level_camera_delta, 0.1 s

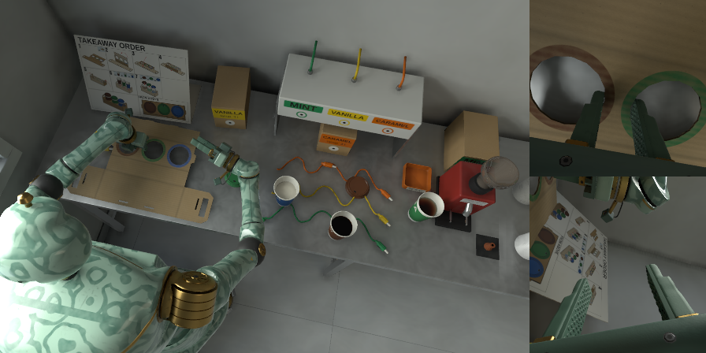R -217 1107 572, -85 -20 49, -12 -83 -55, 60. L -462 1234 612, 2 99 13, 97 1 -22, 30. Base. Camera 1277, 1 93 37, 100 -1 0

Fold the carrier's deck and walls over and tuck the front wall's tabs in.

R500500500 L499465491517500496490 B500500500
